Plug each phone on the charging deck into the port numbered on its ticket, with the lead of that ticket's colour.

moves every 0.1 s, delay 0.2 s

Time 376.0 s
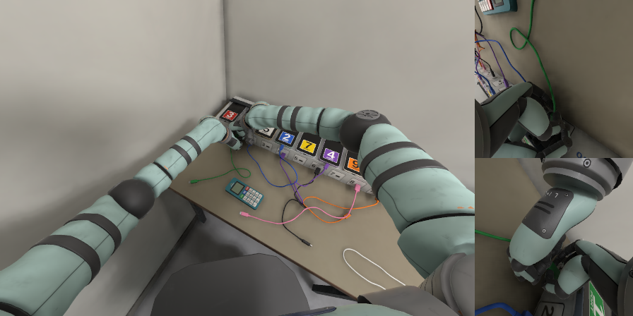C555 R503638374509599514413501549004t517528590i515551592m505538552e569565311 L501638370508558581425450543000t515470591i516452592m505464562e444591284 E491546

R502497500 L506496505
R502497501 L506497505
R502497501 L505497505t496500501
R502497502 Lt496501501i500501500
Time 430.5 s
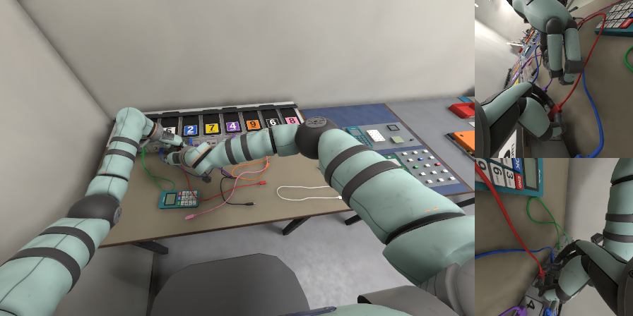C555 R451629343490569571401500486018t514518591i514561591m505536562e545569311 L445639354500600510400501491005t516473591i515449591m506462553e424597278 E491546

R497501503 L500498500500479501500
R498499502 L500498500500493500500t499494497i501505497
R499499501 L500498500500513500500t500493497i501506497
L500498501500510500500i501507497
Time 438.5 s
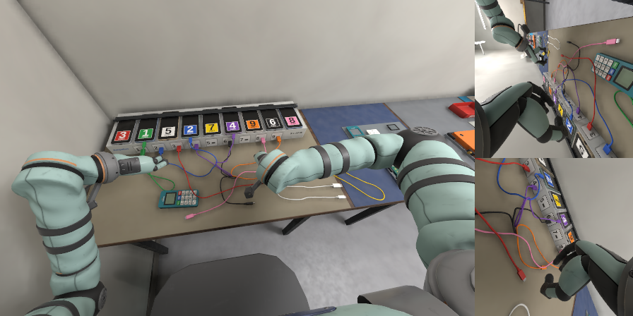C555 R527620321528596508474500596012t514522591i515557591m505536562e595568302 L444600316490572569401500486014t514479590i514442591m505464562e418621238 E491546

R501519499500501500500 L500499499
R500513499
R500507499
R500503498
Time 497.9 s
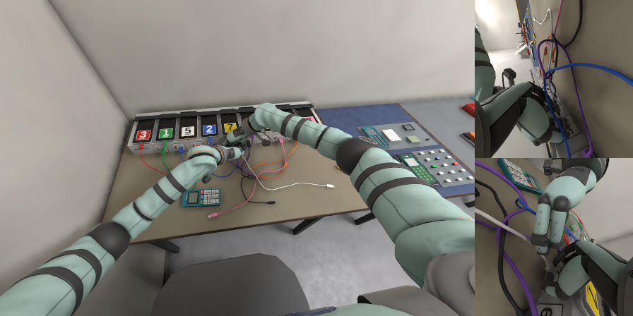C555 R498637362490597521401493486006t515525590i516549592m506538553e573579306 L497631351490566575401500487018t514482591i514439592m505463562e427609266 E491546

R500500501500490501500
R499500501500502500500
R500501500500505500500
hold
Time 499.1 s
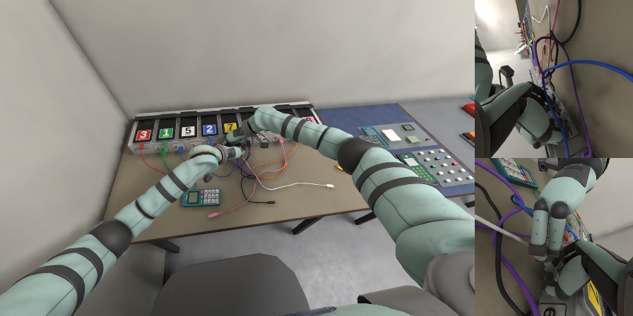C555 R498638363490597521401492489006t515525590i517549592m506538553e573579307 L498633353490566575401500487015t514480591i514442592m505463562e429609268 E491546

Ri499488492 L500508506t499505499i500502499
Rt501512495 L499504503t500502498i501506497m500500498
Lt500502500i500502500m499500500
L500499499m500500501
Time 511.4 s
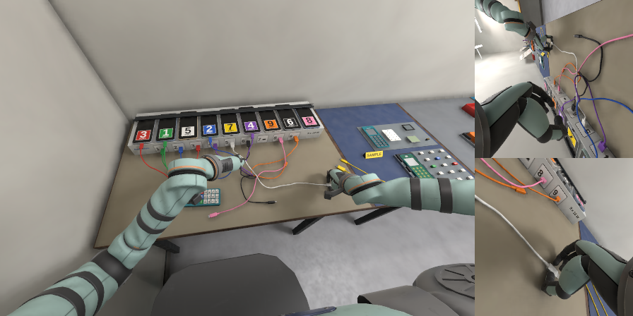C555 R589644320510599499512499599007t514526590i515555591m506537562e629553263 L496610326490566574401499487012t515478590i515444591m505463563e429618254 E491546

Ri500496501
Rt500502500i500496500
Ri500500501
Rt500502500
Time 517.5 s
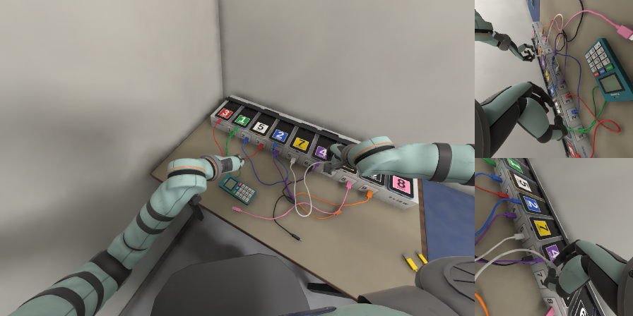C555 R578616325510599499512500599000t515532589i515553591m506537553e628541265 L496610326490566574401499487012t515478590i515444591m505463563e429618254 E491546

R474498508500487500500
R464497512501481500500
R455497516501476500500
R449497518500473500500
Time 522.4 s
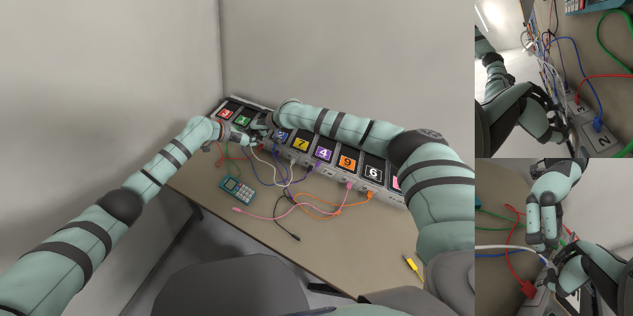C555 R522628365502599510414497551001t516532590i516553591m506538553e594568302 L514621358543559568414505550017t514481590i514440591m505463563e436596281 E491546

hold
hold
hold
hold
Rt501510495i501491496 L504503501t500498500i500502500
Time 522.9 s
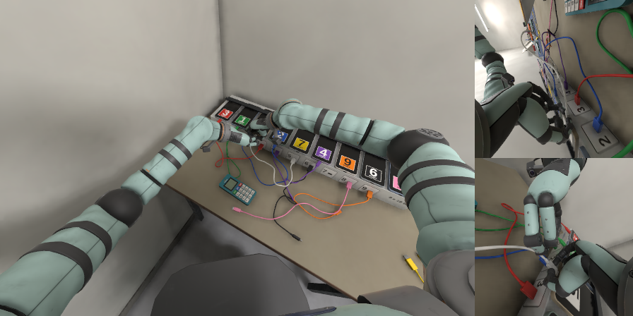C555 R522628365502599510416497554001t516532590i516553591m506538553e594568302 L514621358543559568414505550017t514481590i514440591m505463563e436596281 E491546

R500499500500501500500t501512493i501489494 L509507503t501495500i501505500
Ri501488494 L511509504
R500499500500501500500 L510510504i501505500
L506508503500500500500i500504500
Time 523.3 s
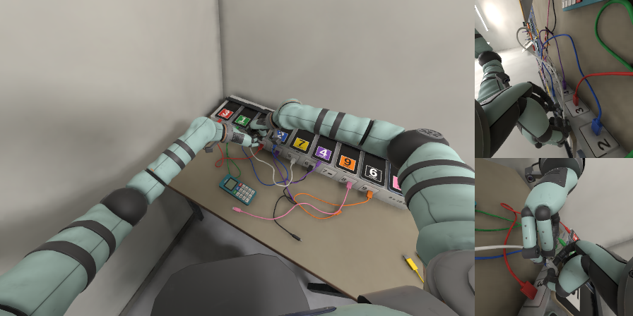C555 R522628365502599510416497554000t516532590i516553591m506538553e594568302 L517623359543559568414505550014t514479590i514442591m505463563e439596282 E491546

R500499499 L503505502t500499500i500504500
L501502501t500498500i500504500
Lt500497500i500504500
Lt500497500i500504500
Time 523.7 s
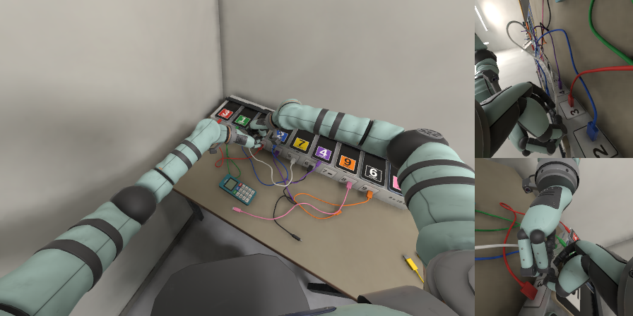C555 R522628365502599510417497555000t516532590i515553591m506538553e594568302 L519627361543559568414505550008t514476590i515447591m505463563e444595282 E491546

Lt500497500i500504500
Lt500497500
Lt500501500i500501500
Lt501497498i501504498m500500499
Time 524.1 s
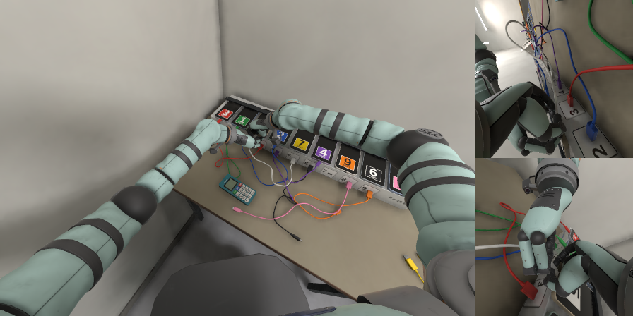C555 R522628365502599510417497555000t516532590i515553591m506538553e594568302 L519627361543559568414505550003t515473591i515452591m505463563e444594282 E491546

L500498499m500500497
L501498500t501496498i501504498
L501498502t500497499m500500497
L502498504i500501500
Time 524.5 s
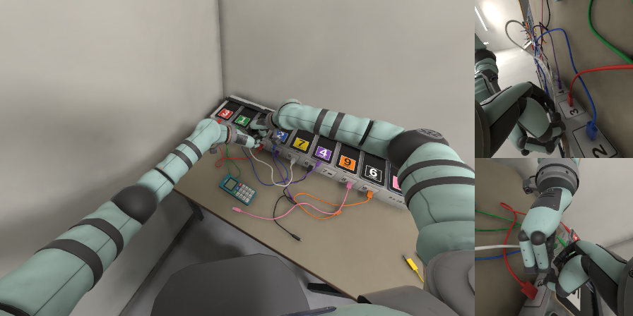C555 R522628365502599510417497555001t516532590i515553591m506538553e594568302 L520627361543559568414505550000t515472589i516455590m505463561e444594282 E491546

L503498505t500497500i500502500
R500499501500501500500 L504499506t500496499m500500499
R501499502 L505500508i500503500m500500499
R502499503500501500500 L505499507t499495499
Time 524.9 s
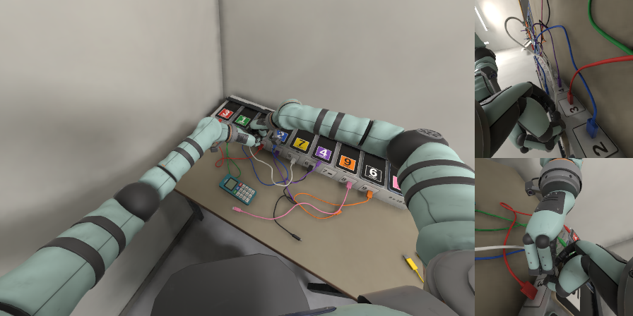C555 R522628366503599510417497555000t515532590i515553591m506538553e594568302 L520627363543559568414505550000t516471589i516456589m505463559e447593284 E491546

R503499503500501500500 L504499506t498494499i500504500m500500499
R503499503
R503499503
R503500503 L504501505t499493498i501506499m500500498
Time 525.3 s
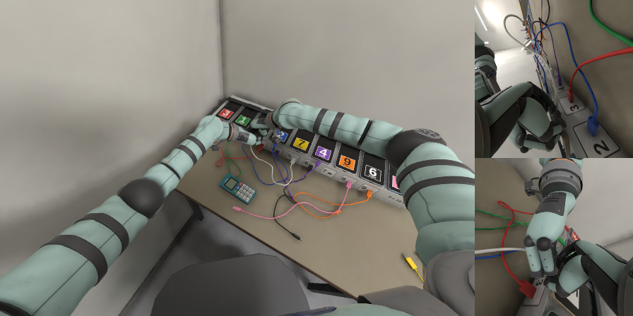C554 R523628367503599510418497557000t515532590i515553591m506538553e594569304 L521627365544559568414505550000t517471588i516456589m506463558e450591286 E491546

hold
Lt498492497i501507498m500500498
hold
R501499501 L502500503t498490497i501508497m500500499
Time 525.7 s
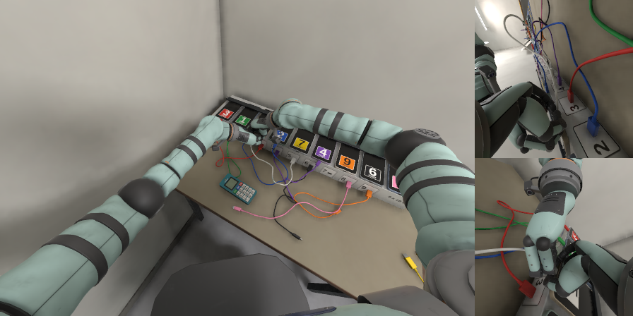C554 R523628368503599510418497556001t516532590i515553591m506538553e594569304 L521627365543559568414505550000t518471588i517456589m506463556e450591286 E491546

R500499499 L501500501
L501500500t499489496m500499498
R500499499 Li501510495
Lt499488495
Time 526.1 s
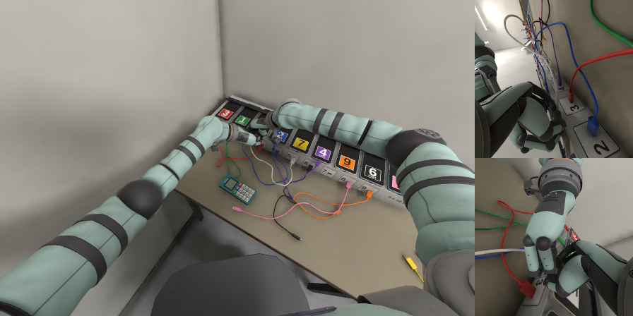C555 R522628367503599510418497557001t515532591i515553591m506538553e594569303 L521627364543559568414505550000t518470589i517456589m506463555e448591285 E491546

Lt499489495i501510495m500500499
Lt499490496i501509496
L501499501t498495498i500503498m500501502
L500498500t498504501i499492501m500501506
Lt497511501i498484501
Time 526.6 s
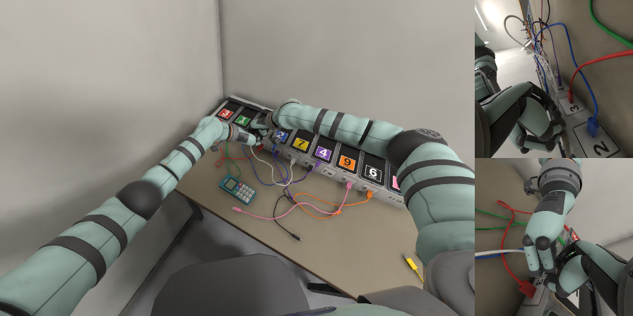C555 R523628366503599510418497557001t515532591i515553591m506538553e594568303 L521627364543559568414505550000t517470589i516456590m506462553e448592284 E491546

L500498499t497512502i498483502
R500499498 L498496496t496514502i498487501m500500505
R499499498500500499500 L495493493i499495500
L490489490t499503500i500499500
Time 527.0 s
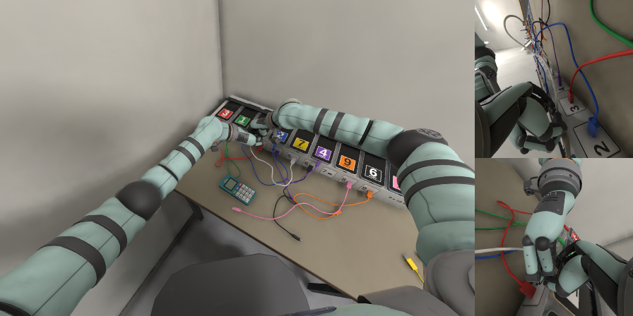C555 R522628366503599510418497557001t515532590i515553591m506538553e594568302 L521627364543559568414505550010t516476589i515443591m506463559e447592284 E491546

L486486487t500499500i500501500
L487486488
L489490491
L494494495
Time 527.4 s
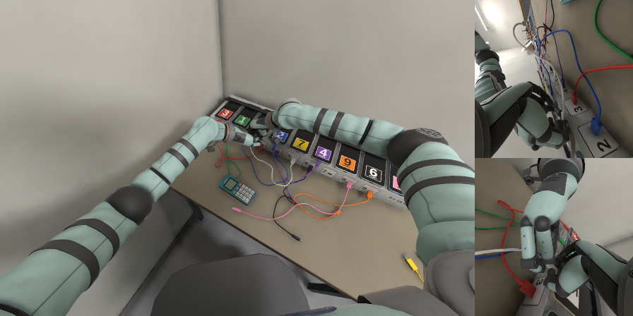C555 R522628366504599510418497557001t515532590i515553591m506538553e594568302 L517623360543559568414505550020t513484591i514439591m506464563e440595282 E491546

L497497498
hold
hold
hold
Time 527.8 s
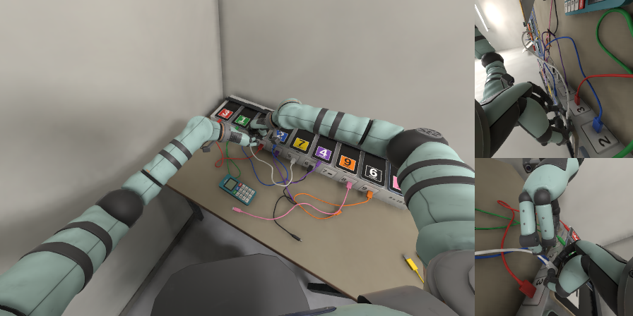C555 R522628366504599510418497557001t515532590i515553591m506538553e594568302 L514621358543559568414505550019t513482591i514439591m506464563e436596281 E491546

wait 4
Rt500506497i501493497 L498495497t501497500i500502500
Rt500499500i500499500 L496493494t501497499i501503499m500500499
Ri500501500 L493490490t500499500i500502500m499500500
Rt500498500i500502500 L489487486t500499500i500502500
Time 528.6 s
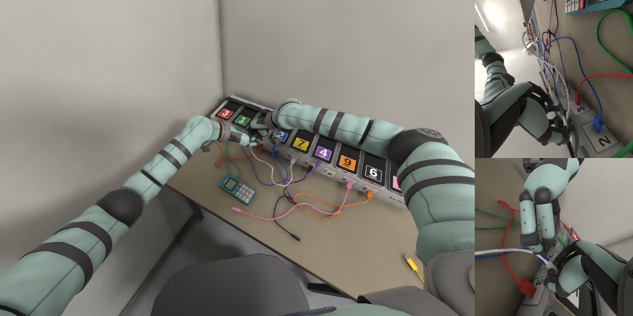C555 R522628366504599510418497557001t515532590i515553591m506538553e594568302 L514620358543559568414505550018t513482591i514440591m506464563e435596281 E491546

R500498499t501498500i500503500 L483485478t501494498i501506498m500500498
Rt500497500i499503500 L478484472t500499500i500501500m501500500
R499496499t499492501i499505500m500499504 L475485469t501495499i501505499m500500499
R499494498t499492501i499503500m500498506 L475488471t500501501i500498502m500500501
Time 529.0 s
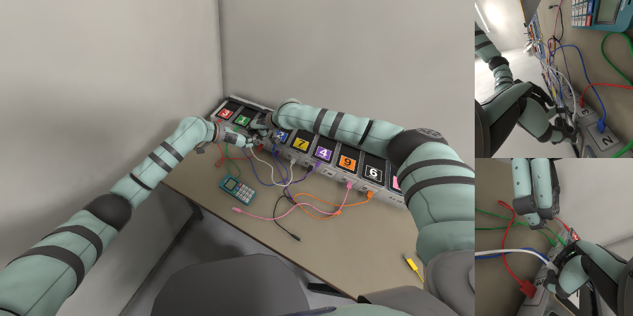C555 R522628366504599510418497557003t515530591i515554591m506538553e594568302 L509616352543559569414505550013t514479590i514443591m505464562e427598278 E491546

R498491496i500501500m500499507 L480491477t500501501
R497487494t500497499m500500505 L487494485i499497501
R494482488m500500504 L494496493
R490480482t500499499 L498498497
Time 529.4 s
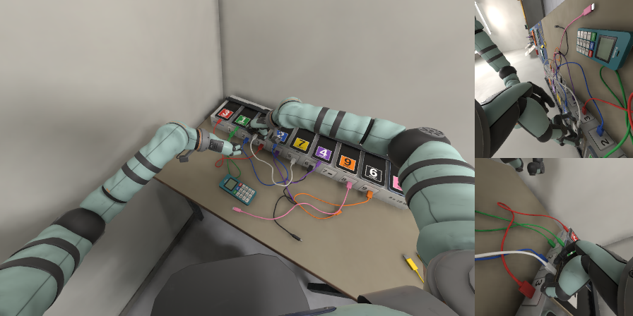C555 R522626365504599510418497557012t514523591i514558592m506536558e594567302 L499611340543559569414505550011t514477590i515444591m505464562e414601271 E491546

R487480477
R487482476
R489487481
R492491487
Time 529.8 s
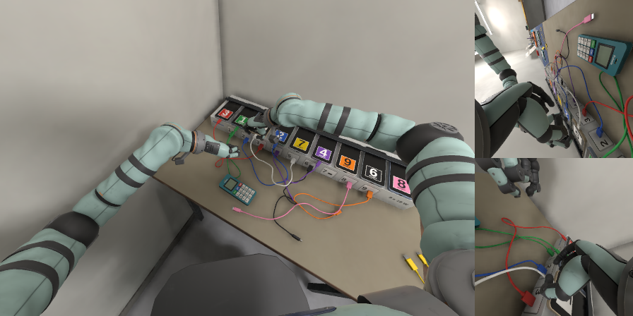C555 R518619358504599510418497557013t514521590i514558591m506536562e596563302 L498610338543559568414505550013t514478591i514443592m505464562e412601269 E491546

R496495493
hold
Rm500501501
hold
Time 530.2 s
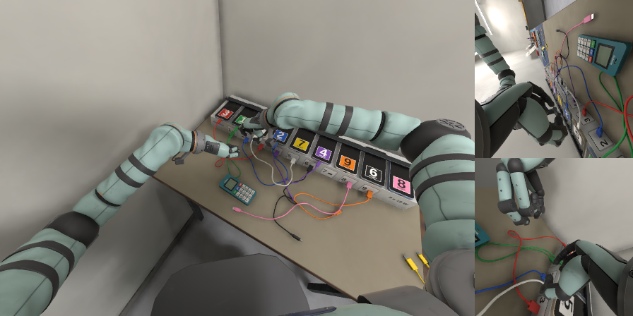C555 R515615353504599510418497557013t514521590i514558591m506536562e597562302 L498610339543559568414505550013t514478591i514443592m505464562e413601270 E491546

L500498499
B496496492
B489490477
B482484460
B475478447
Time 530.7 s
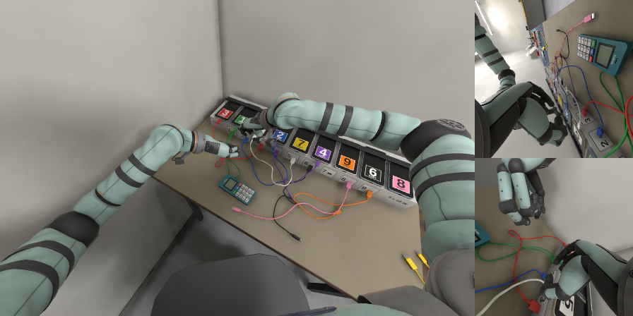C555 R515615353504599510418498557014t514521590i514558591m506537563e598562301 L498610338544559568414506550013t514478591i514443592m505464562e414601269 E491546

B470474438
B468473433
B468473432
B469474436
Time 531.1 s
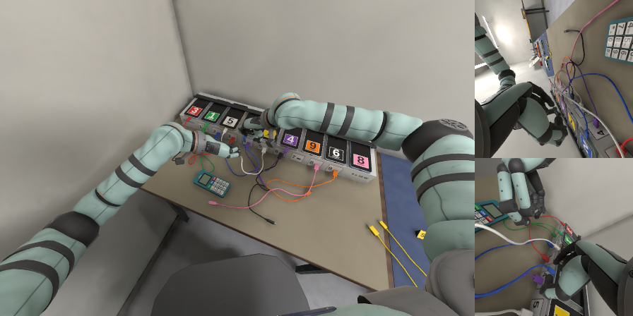C555 R515615352504599510418497557014t514521590i514558591m506537563e598562301 L498610338543559568414505550013t514478591i514443592m505464562e413601269 E491546

B473478444
B480483456
B487488471
R496499500500500499500 B494494487
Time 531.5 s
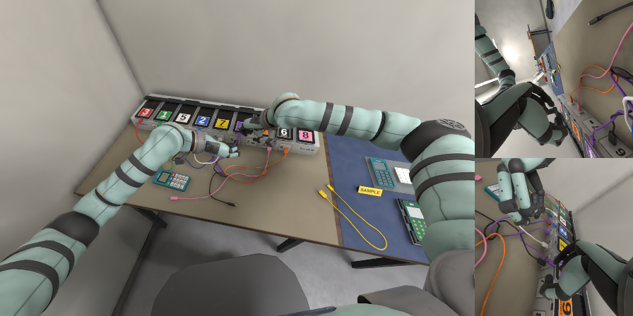C555 R514615353503599510418497557014t514521590i514558591m506537563e596562302 L497610339543559568414505550013t514478591i514443592m505464562e411601270 E491546

hold
hold
hold
R502498498
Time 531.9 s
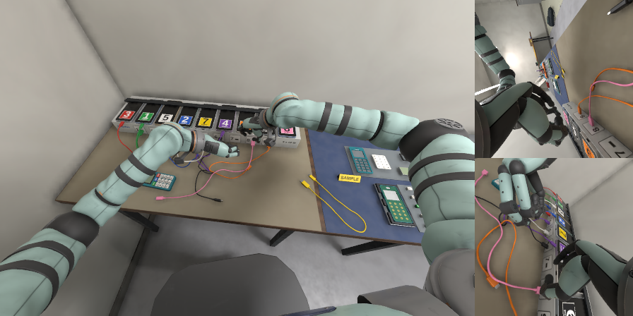C555 R514615353504599510418497557014t514521590i514558591m506537563e596562303 L497610339543559568414505550013t514478591i514443592m505464562e412601270 E491546

hold
hold
hold
hold
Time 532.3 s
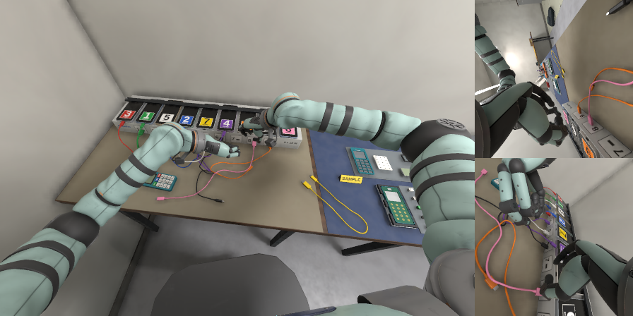C555 R515615353504599510418498557014t514521590i514558591m506537563e597562302 L498610339543559568414505550013t514478591i514443592m505464562e412601270 E491546

hold
R506499495500496500500
R514499491500491500500
R525500485500485500500
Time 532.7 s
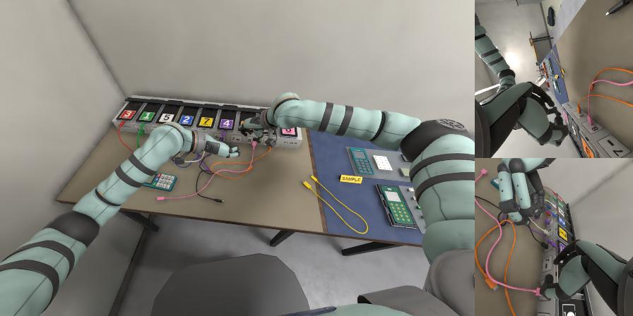C555 R515615353504599510418498557014t514521590i514558591m506537563e597562302 L498610339543559568414505550013t514478591i514443592m505464562e413601270 E491546

R535501480500478499500
R543501475500472499500
R549502472499468499500
R551502470499467500500
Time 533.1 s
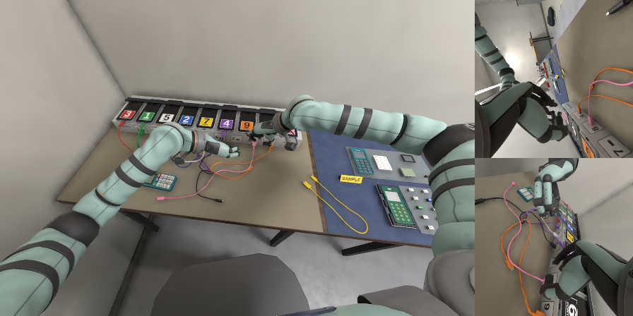C555 R525616347502599511407498537014t514521590i514558591m506537563e606559296 L498610339543559568414505550013t514478591i514443592m505464562e413601270 E491546

R551502470499466500500
R551503471499466499500
R548504473499468499500
R540508477500474499500
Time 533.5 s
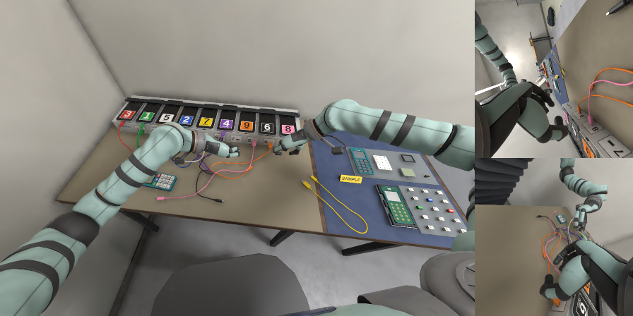C555 R546617335498599511401499489014t514521590i514558591m506537563e618556283 L498610339543559568414505550013t514478591i514443592m505464562e412601270 E491546

R531512482500480499500
R519517487499486499500
R510521493499492499500
R504521497
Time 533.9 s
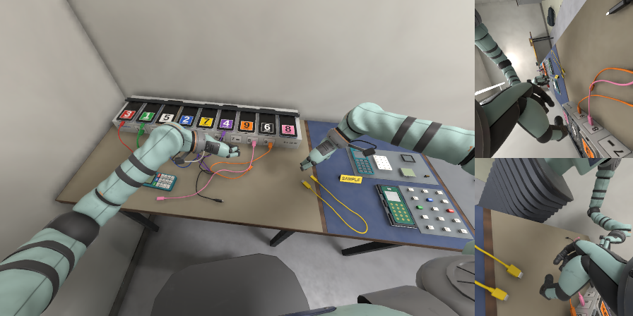C555 R564621325494599510413500451014t514521590i514558591m506537563e623555276 L498610339543559568414505550013t514478591i514443592m505464562e412601270 E491546

R500518498
R499513498
R499507498
R499502499
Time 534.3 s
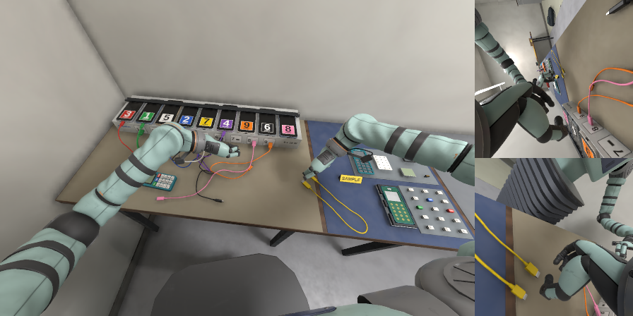C555 R567631323494599509416500445014t514521590i514558591m506537563e622561277 L498610339543559568414505550013t514478591i514443592m505464562e412601270 E491546

hold
hold
hold
hold
hold
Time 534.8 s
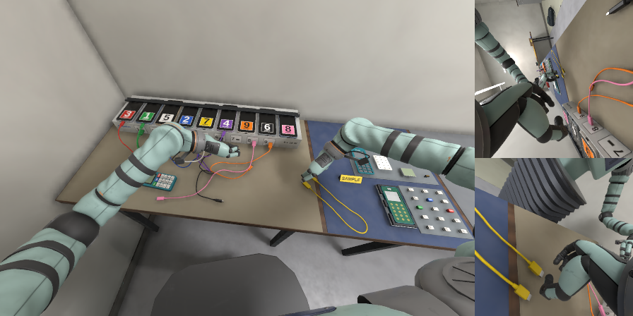C555 R567633323494599509416500445014t514521590i514558591m506537563e622562277 L498610339543559568414505550013t514478591i514443592m505464562e412601270 E491546

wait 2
R500504496500498500500t500501500i500498500
R501510493500496500500t500506498i501495498m500500498
R501515491500495500500t500502499i500498499m499500500
R501516491500495500500t500500501i500501500
R500513494t500498501
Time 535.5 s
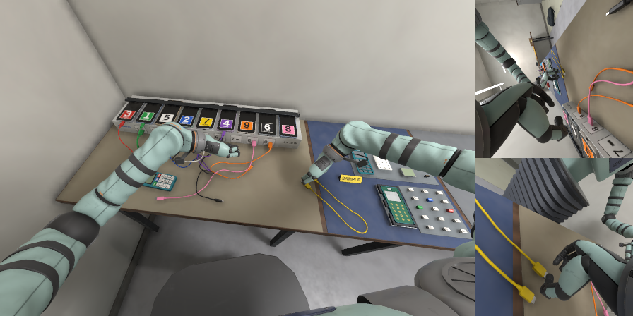C555 R567636321494599508418500442010t514524590i515555591m506537562e621563277 L498610339543559568414505550013t514478591i514443592m505464562e412601270 E491546

R499509497
R498505498
R497501497
R496499496
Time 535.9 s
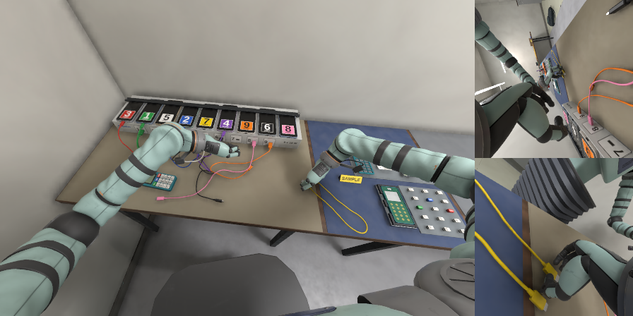C555 R567642320493599508421499439012t514523590i514557591m505537562e621567277 L498610339543559568414505550013t514478591i514443592m505464562e412601270 E491546

R495500496
R496502497
R498503498
R499502498
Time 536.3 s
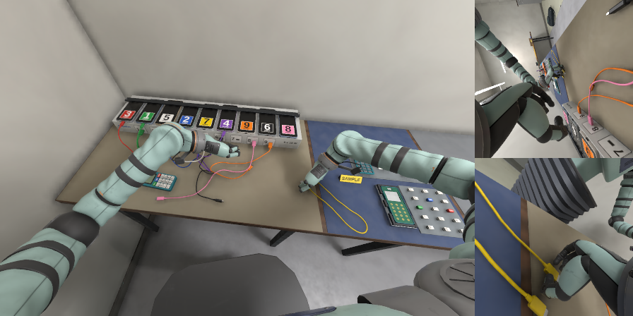C555 R566643319493599508421500439012t514522590i514557591m505537562e620568277 L498610339543559568414505550013t514478591i514443592m505464562e412601270 E491546

Ri500500501
hold
R500501499t500500501
Rt501502501i500499502 Lt500503500i500498500
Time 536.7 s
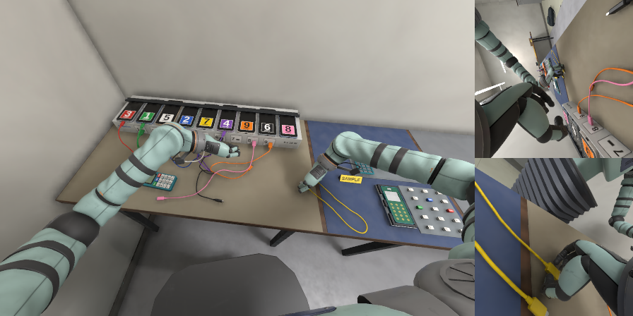C555 R566644319493599508421500439012t514522590i515556590m505537562e620569277 L498610339543559568414505550013t514478591i514443592m505464562e413601270 E491546

Rt500505500i500496501 Lt500504500i500497500
hold
Rt500504500i500496501
Ri500496501
Ri500496501
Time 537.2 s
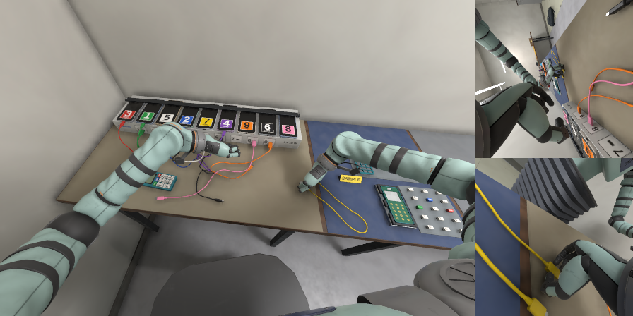C555 R566644319493599508421500439008t514525590i515555591m505537562e620569277 L498610339543559568414505550017t514481591i514440592m505464562e413601270 E491546

Rt500497500i500496501
Rt500498500i500499500
Rt501502498i501496498m501500498
Rt501507497i501493497m501500497
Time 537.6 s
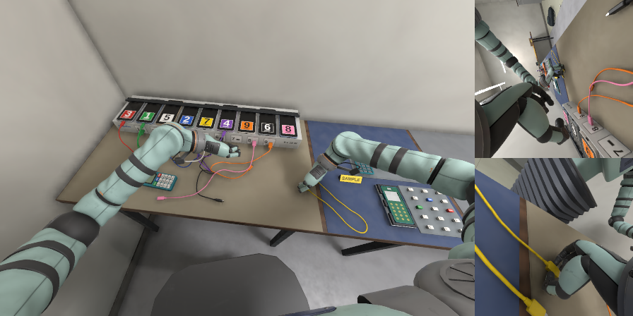C555 R566644319493599508421499439007t514526591i515554591m505537562e621569277 L498610339543559568414505550018t514482591i514440592m505464562e413601270 E491546

Rt501507497i501492497
R501499499m500500497
R501497499m500500497
R500493499i501494498
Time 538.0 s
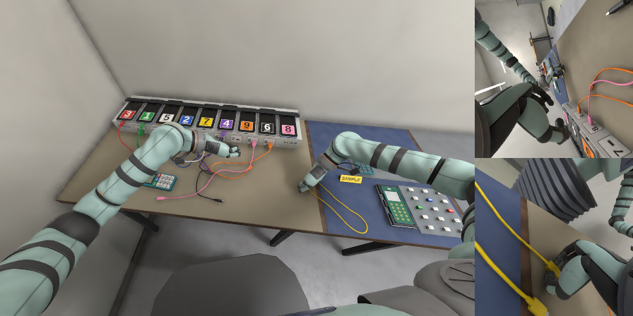C555 R566644318493599508421499439005t515527589i515553590m506537560e620569277 L498610339543559568414505550018t514482591i514440592m505464562e413601270 E491546

R499487499t500506498i501493498m500500497
R499479499
R499473499
R498467500t500507497i501493497m500500498
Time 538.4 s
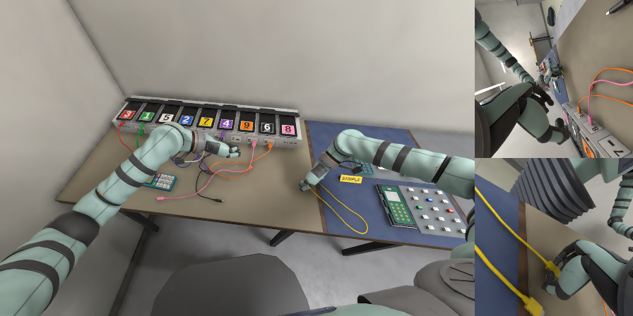C555 R566640318493599508421500439005t515527590i515552591m506537556e621567276 L498610339543559568414505550018t514482591i514440592m505464562e412601270 E491546

R495464501500501500500e503479501
R488469505500504500500
R479476509500507500500t501507497m500501498
R468485514500511500500
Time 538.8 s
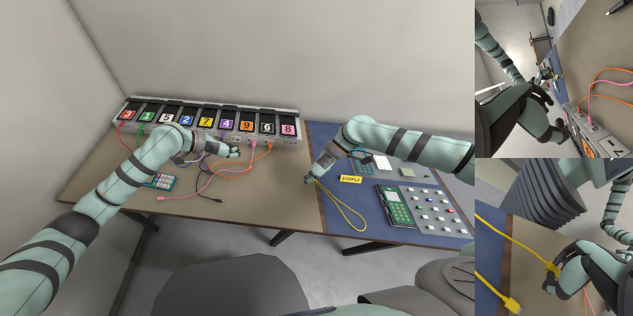C555 R564627319494599509420500441005t514527590i515552591m506537554e623559276 L498610339543559568414505550018t514482591i514440592m505464562e412601270 E491546

R460494518500513500500
R455499520500515501500
R452502521500517501500
R451503522501517500500
